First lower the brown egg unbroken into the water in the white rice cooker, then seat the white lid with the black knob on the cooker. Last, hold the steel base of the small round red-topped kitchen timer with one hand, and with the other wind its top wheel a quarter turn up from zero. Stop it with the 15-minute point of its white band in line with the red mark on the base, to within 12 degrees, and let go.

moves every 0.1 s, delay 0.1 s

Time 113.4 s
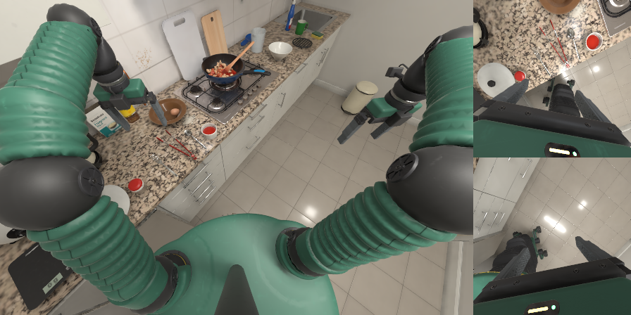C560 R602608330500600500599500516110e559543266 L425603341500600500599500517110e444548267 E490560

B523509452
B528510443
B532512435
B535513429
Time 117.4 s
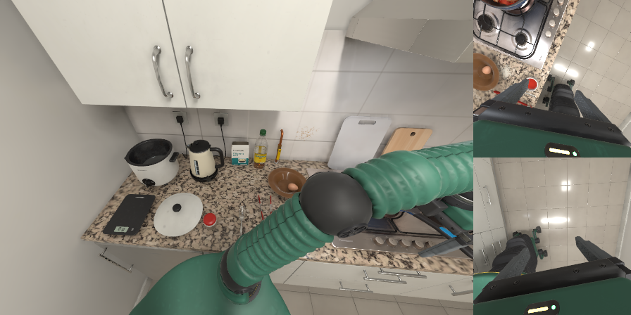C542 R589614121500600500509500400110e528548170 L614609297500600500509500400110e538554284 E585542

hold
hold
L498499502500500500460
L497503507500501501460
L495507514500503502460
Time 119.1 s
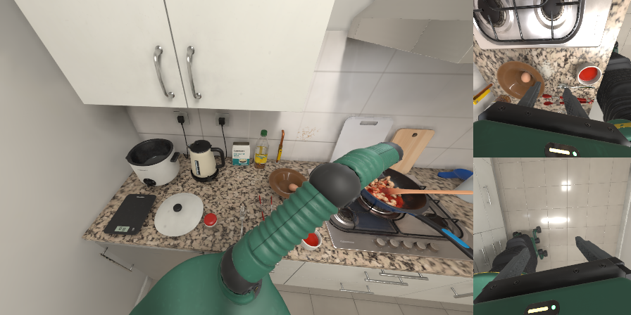C542 R589614121500600500509500400110e527548169 L596649359468594516462502407054e553570306 E585542

L484533556504512508500
L485533553503512508500
L487534546503510507500
L489534537503508505500
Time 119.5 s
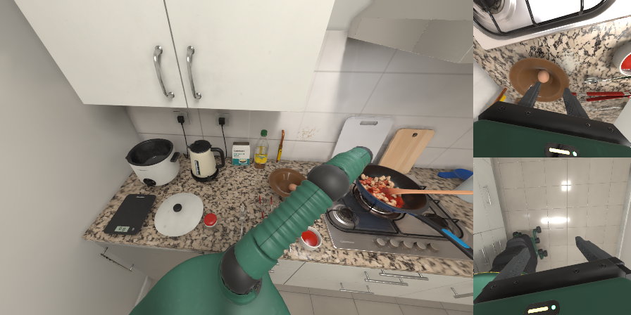C542 R589614121500600500509500400110e527548169 L589666383459588525446499416054e559582316 E585542

L492531524503505503500
L495526513502503501500
L497518505
L498510501
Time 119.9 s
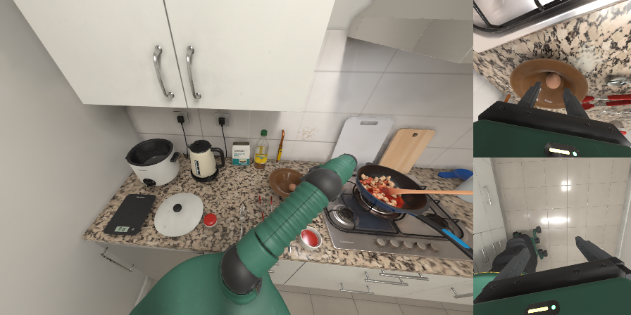C542 R589614121500600500509500400110e527548169 L587676388458587528443499418054e561589319 E585542

L499504499
hold
hold
hold
hold
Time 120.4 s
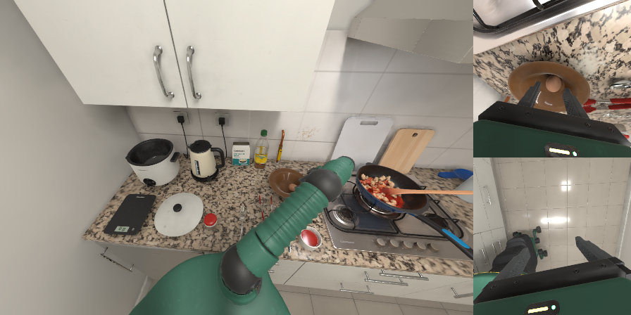C542 R589614121500600500509500400110e527548169 L587677388459587528443500418054e561589319 E585542

hold
L499497498
hold
hold
hold
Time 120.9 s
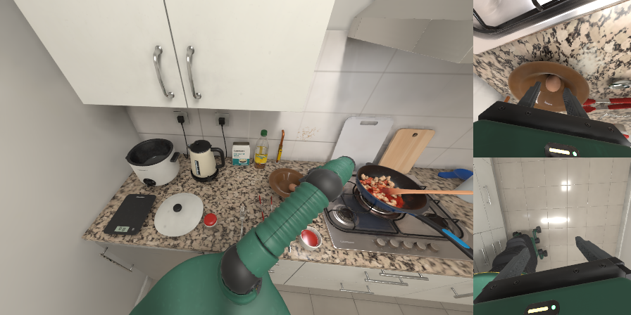C542 R589614121500600500509500400110e527548169 L587677388459587528443500418054e561589319 E585542

L498499500499501501500
L496500501497501502500
L495501501496501502500
L495502501496502503500
L495502501497502503500
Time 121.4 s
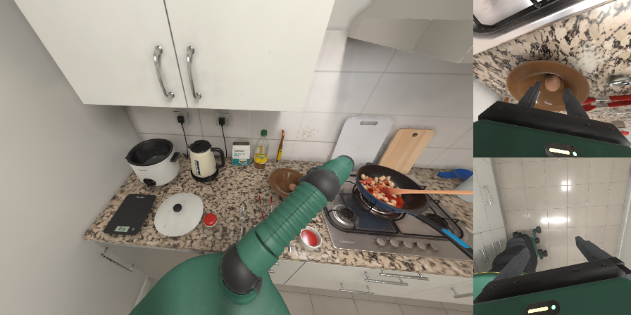C542 R589614121500600500509500400110e527548169 L586677388457587525442495419054e561592321 E585542

L496503502498501502500
L496503502
L496503501
L496503500
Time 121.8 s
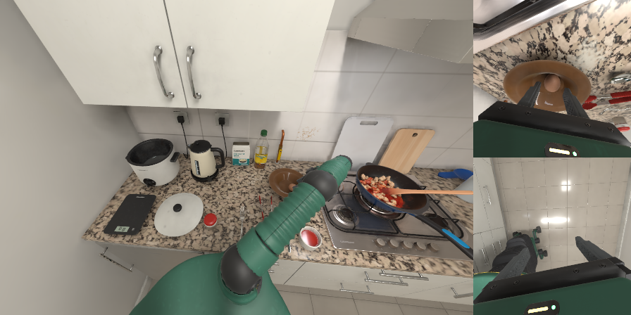C542 R589614121500600500509500400110e527548169 L584680389455586524441491420054e561594323 E585542

L496503500
L497503501
L497503501
L497503501
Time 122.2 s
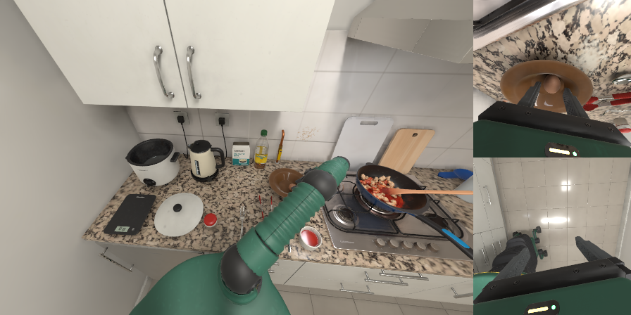C542 R589614121500600500509500400110e527548169 L583681390455586524441491420054e561594323 E585542

L496503501
L496503500
L496503500
L497503501
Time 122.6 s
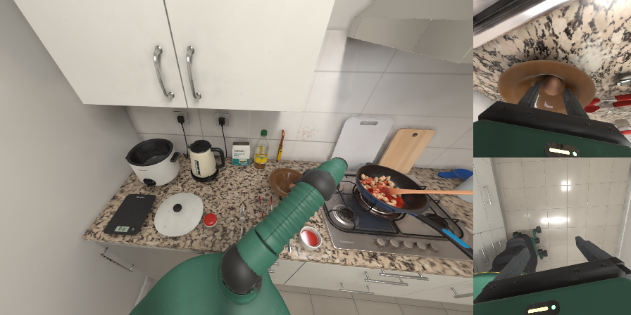C542 R589614121500600500509500400110e527548169 L582684390455586524441491420054e561594323 E585542

L497503501
L497503501
L496503500
L496503500
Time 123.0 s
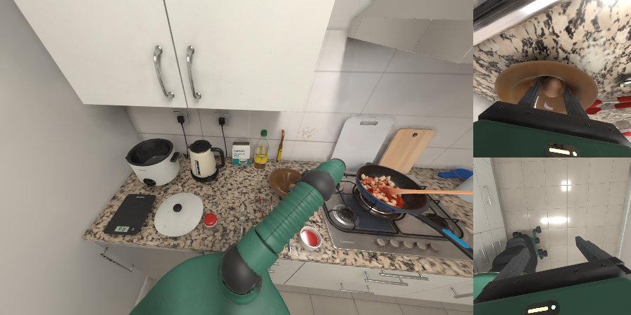C542 R589614121500600500509500400110e527548169 L581686391455586524441491420054e561595324 E585542

L497503501
L497502501
hold
hold
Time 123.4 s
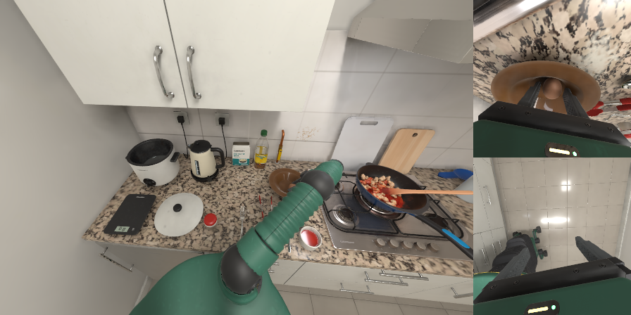C542 R589614121500600500509500400110e527548169 L580687391455586524441491420054e561596324 E585542

hold
L499499499500500500495
hold
hold
L499498499500500500495
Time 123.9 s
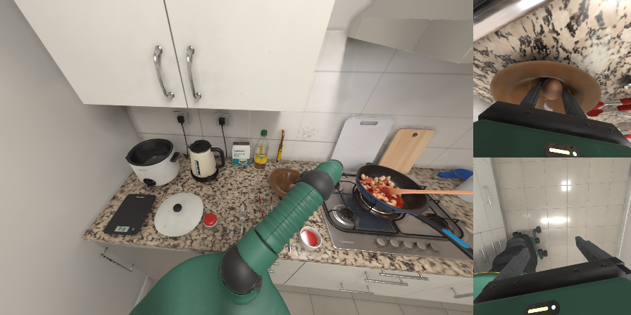C542 R589614121500600500509500400110e527548169 L580687391455586524441491420045e561596324 E585542

hold
L499498499500500500495
hold
L499498499500500499495
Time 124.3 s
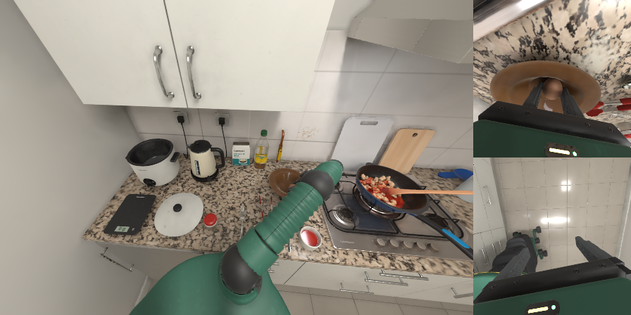C542 R589614121500600500509500400110e527548169 L580687391455586523441491420042e561596324 E585542

hold
L499498499500500500500
hold
hold
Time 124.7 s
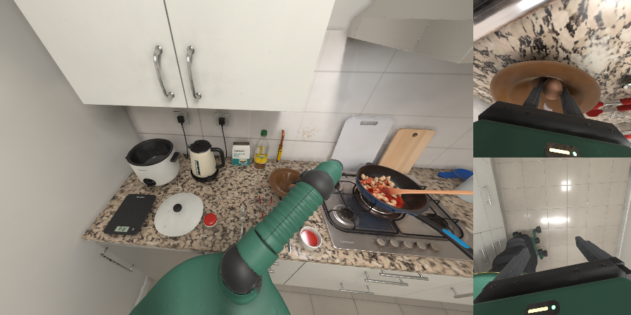C542 R589614121500600500509500400110e527548169 L580687391455586523441491420042e561595324 E585542

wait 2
L499497500
L499495500
L499491499
L499486499
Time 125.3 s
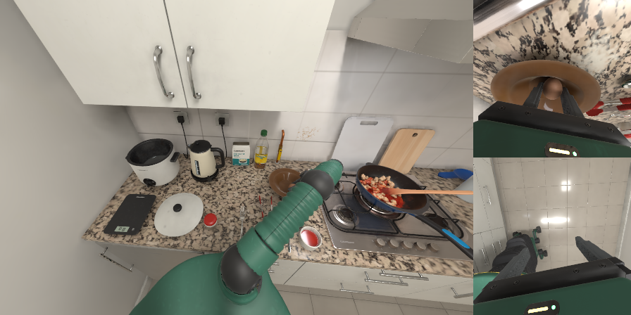C542 R589614121500600500509500400110e527548169 L580686391455586523441491420042e560595324 E585542

L499479499
L498473499
L494469497501499499500
L489468494502497497500
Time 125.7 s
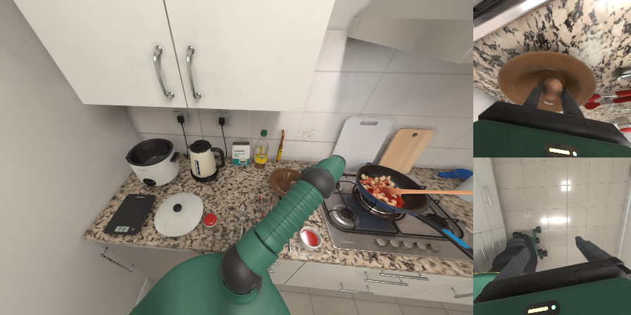C542 R589614121500600500509500400110e527548169 L580678391456586524441492420042e558589322 E585542

L482470490504494495500
L475474486506492493500
L468478483507490491500
L464481481507489490500
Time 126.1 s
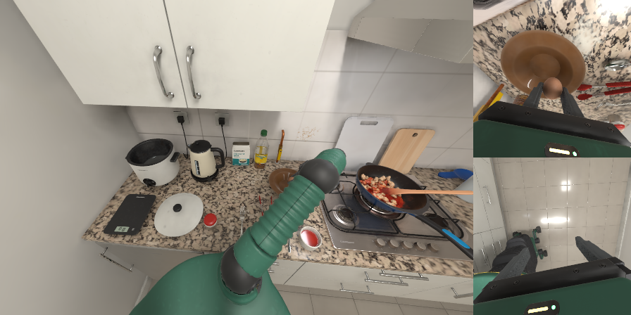C542 R589614121500600500509500400110e527548169 L572667387461588527448503415042e549571314 E585542

L462483480508488489500
L463483481508488489500
L467485483507490491500
L473488485505492493500
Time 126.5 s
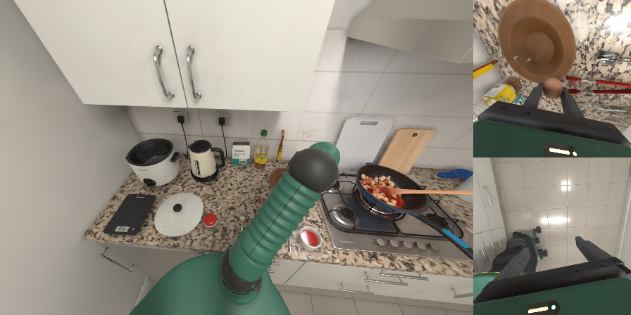C542 R589614121500600500509500400110e528548169 L555659379472590533467523409042e535556303 E585542

L480491490503494495500
L487494494502496497500
L494497497501498499500
L498498499
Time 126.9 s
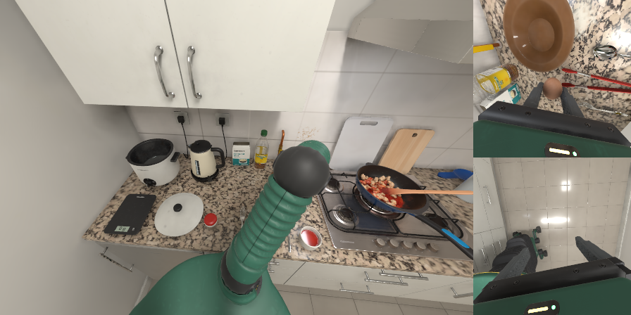C542 R589614121500600500509500400110e528548169 L550657376475591534474528408042e529553299 E585542

hold
hold
hold
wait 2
L499498501
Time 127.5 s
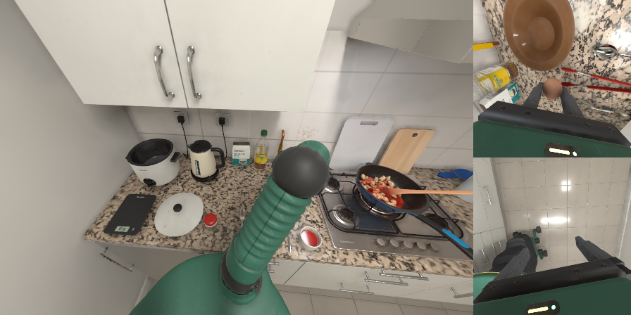C542 R589614121500600500509500400110e528548169 L549657375475591534474528408042e529553299 E585542

hold
hold
hold
B496500501
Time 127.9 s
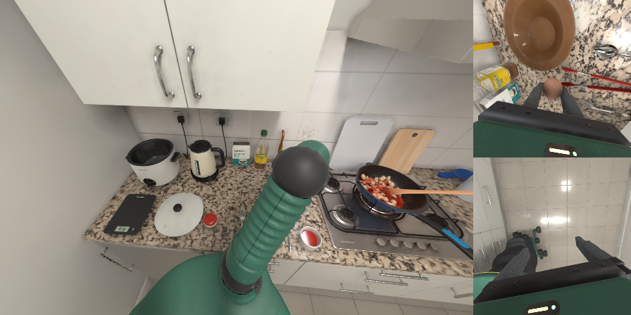C542 R589614121500600500509500400110e528548169 L549657376475591534474528408042e529553299 E585542

B485501505
B470502511
L493498500 B458503516
B449503519
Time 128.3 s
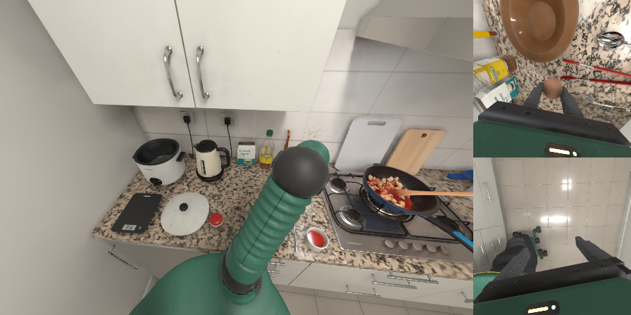C542 R588614121499600500509500400110e525548170 L548657376474590534474528408042e526553299 E585542

B446503520
B449503519
B457503516
B468502511
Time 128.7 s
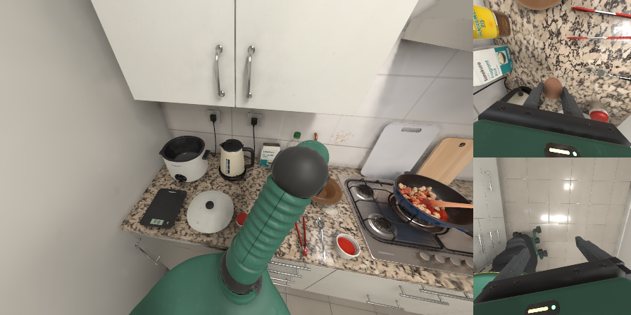C542 R589613121500600500508500400110e531548169 L550657376475591534474528408042e533553298 E585542

B484501506
B491501504
B483503507
B468505512
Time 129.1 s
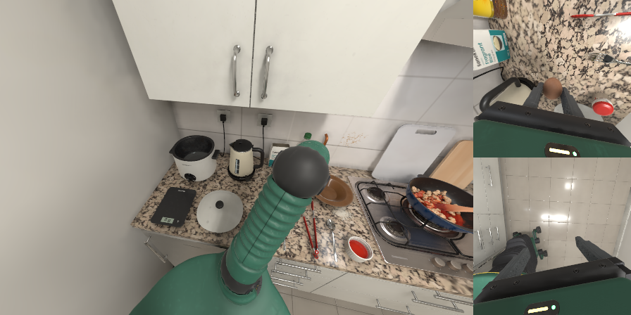C542 R588615121499600500509500400110e526548169 L548658376474590534473527408042e527553299 E585542

B456507516
L488497502500500498500 B449508518
L493498502 B447509519
B450508519
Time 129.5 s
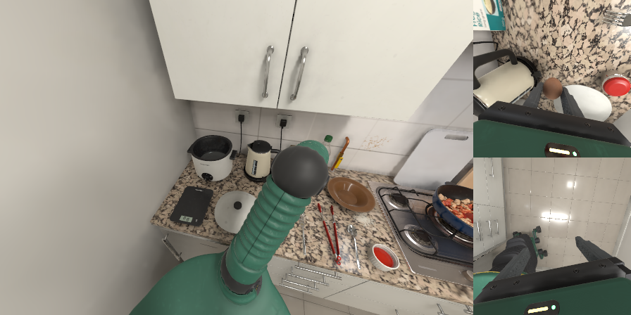C542 R589613121500600500508500400110e532548169 L550657376476591534474528408042e533552298 E585542

B459506516
L504499498 B472504510
B487502504
hold
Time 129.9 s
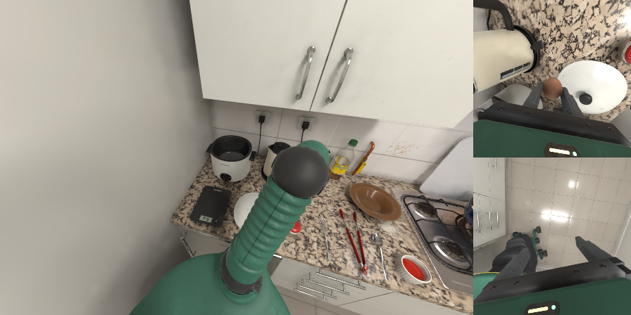C542 R590613121500600500508500400110e530548168 L550657375476591534474528408042e531553298 E585542

hold
hold
hold
hold
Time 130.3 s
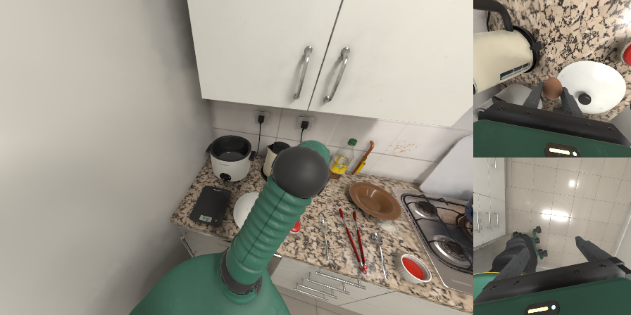C542 R589614121500600500509500400110e528548169 L549657376475590534474528408042e529553299 E585542

hold
hold
hold
L495498501500500498500
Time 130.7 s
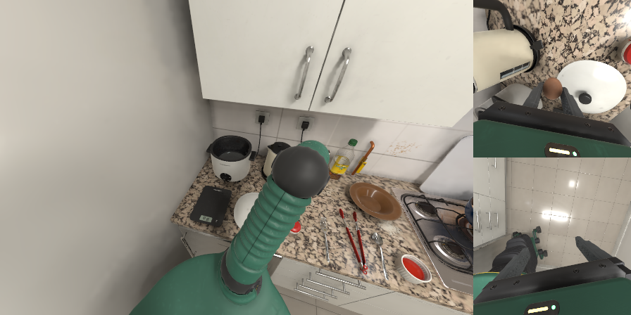C542 R589614121500600500509500400110e528548169 L549657376475591534474528408042e528553299 E585542

L488497504499500496500
L479494508499501492500
L471492512500501489500
L463488515502500486500
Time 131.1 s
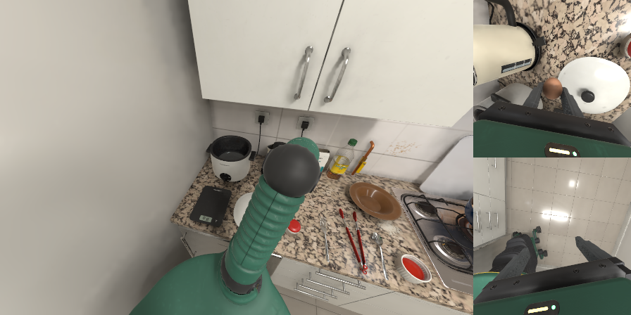C542 R589614121500600500509500400110e528548169 L540655380487593534477530408042e521550298 E585542

L457483518505500486500
L454479518508500488500
L452477517511499491500
L452475514513498495500
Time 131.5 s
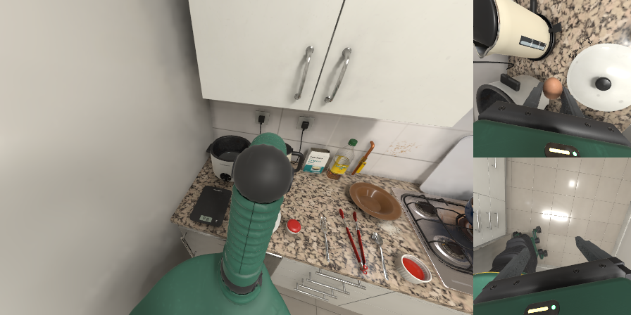C542 R589614121500600500509500400110e528548169 L523648387501590544483543411042e508547291 E585542

L451474512514497498500
L451474511513497500500
L452475511512496502500
L458480517511496503500
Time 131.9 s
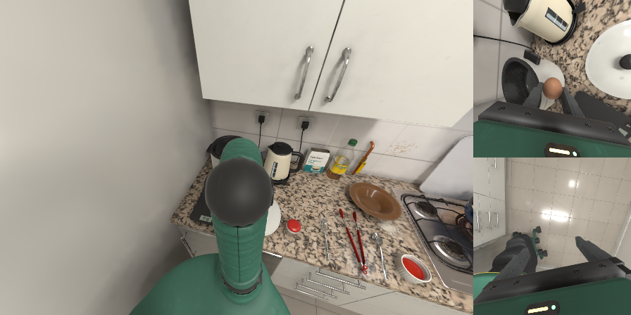C542 R589614121500600500509500400110e528548169 L503638392500580560487559421042e501546282 E585542

L467485525509497503500
L478492536505498502500
L487498545502498501500
L493501546501499501500
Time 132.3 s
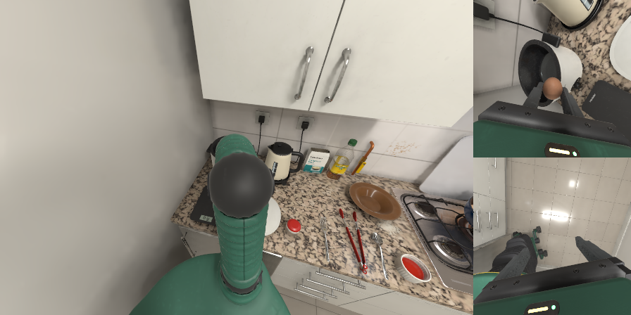C542 R589614121500600500509500400110e528548170 L493634406496575566488565425042e506547293 E585542

L496502541
L498501529
L499499517
L500498507
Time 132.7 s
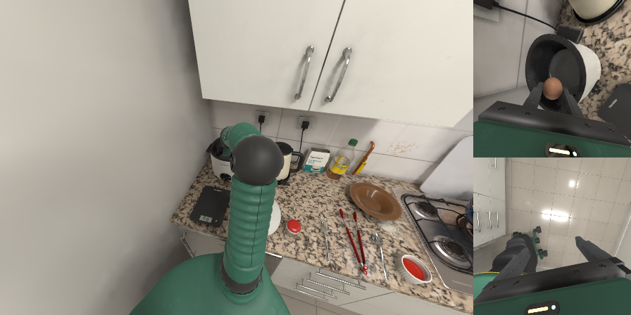C542 R589613121500600500509500400110e528548169 L492635418495575566488565425042e510550304 E585542

hold
hold
hold
hold
hold
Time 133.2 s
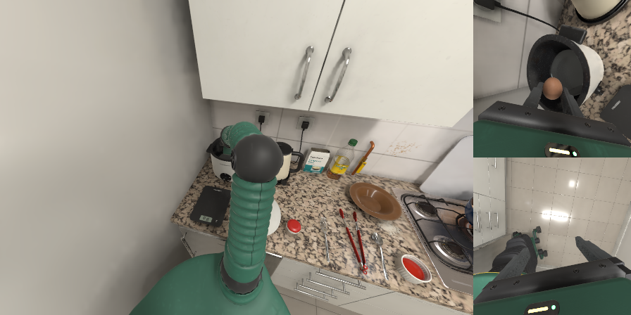C542 R589614121500600500509500400110e528548169 L492635419495575566488566426042e510550305 E585542

hold
L499498498
hold
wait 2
L499501505499500500500
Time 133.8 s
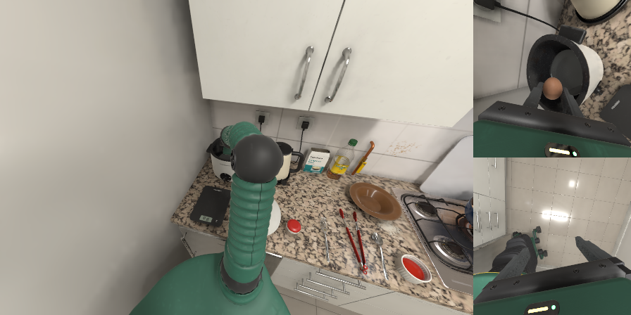C542 R589614121500600500509500400110e528548169 L492635419495575566488565425042e510550305 E585542

L499504513498500499500
L498510523494500499500
L497516530491500499500
L497522530488500499500
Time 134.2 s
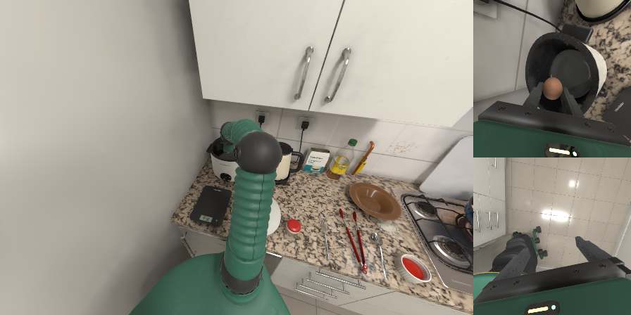C542 R589614121500600500509500400110e528549169 L491639428496580560488559420042e513556317 E585542

L498527525485500499500
L498530519484500499500
L498532514484500498500
L498533510485500498500
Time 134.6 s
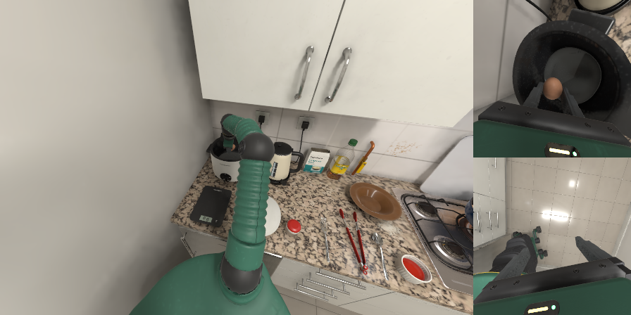C542 R589613121500600500509500400110e528548169 L491652436497592539489538408042e514572337 E585542

L498533507487500499500
L499533504491500499500
L500531501494500499500
L499525499
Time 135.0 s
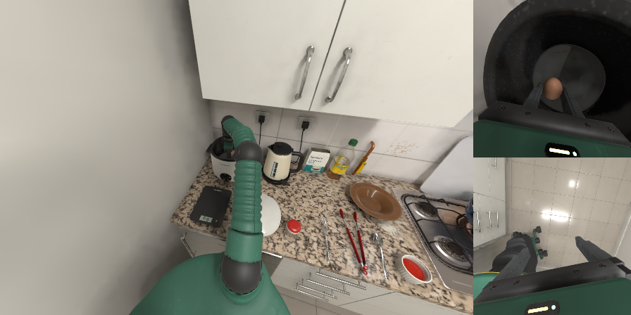C542 R589613121500600500509500400110e528548168 L491668439498597523490523403042e510587347 E585542

L499518499499500500500
L499510498
L500505499
hold
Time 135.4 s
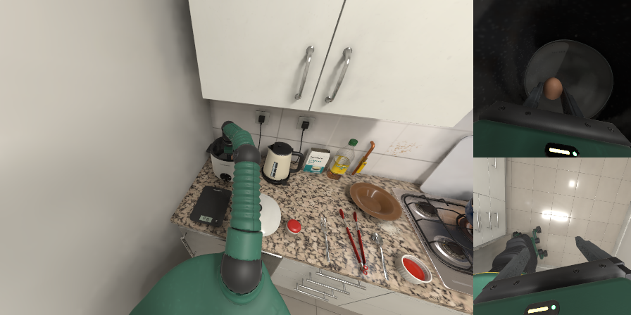C542 R589614120500600500509500400110e528548168 L491674439498597522490522403042e510590349 E585542

hold
hold
hold
L499499499
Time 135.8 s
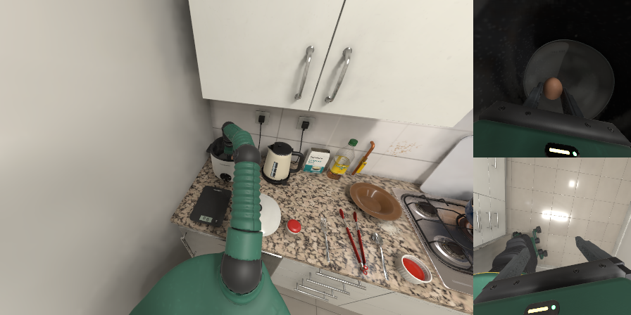C542 R589614121500600500509500400110e528548168 L491674439498597523490522403042e510590349 E585542

L499501499
L499501498
L499501498
L500501499
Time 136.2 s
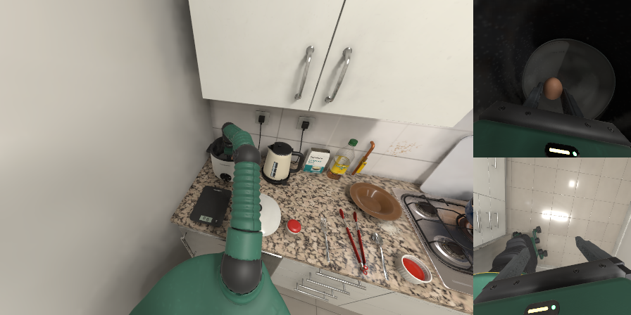C542 R589613121500600500509500400110e528548168 L491675439498597522490522403042e510591349 E585542

L499501499
L499501499
L499502499
L499498499
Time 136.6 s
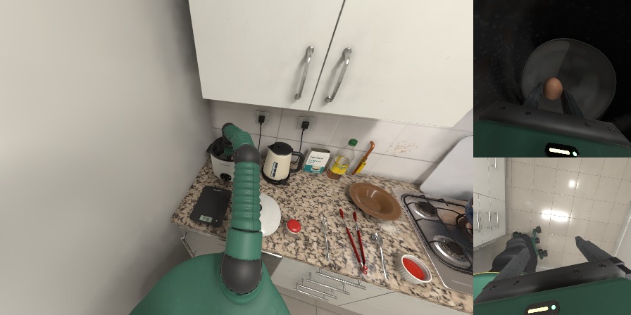C542 R589614121500600500509500400110e528548169 L491676439498597523490523403042e510591350 E585542

hold
hold
hold
hold
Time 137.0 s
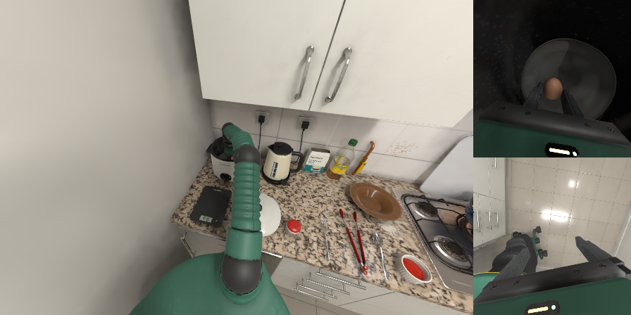C542 R589613121500600500509500400110e528548169 L491676439498597522490522403042e510591350 E585542

hold
L499499499500500500520
hold
hold
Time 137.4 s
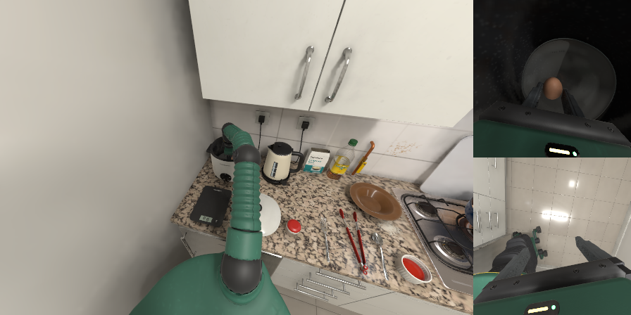C542 R589614121500600500509500400110e528548169 L490676439498597522490522403059e510591350 E585542

hold
L500496499
L500490499501500500500
L499481499502500500500
